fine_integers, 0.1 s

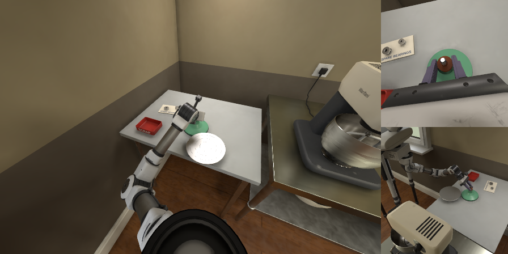R 836 12 939, 73 -15 -67, -19 -98 1, 34. Camera 255 6 1401, 73 5 -68, 7 -100 0
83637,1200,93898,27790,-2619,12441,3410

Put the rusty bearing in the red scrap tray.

83420,1275,97282,27688,-2605,12686,50
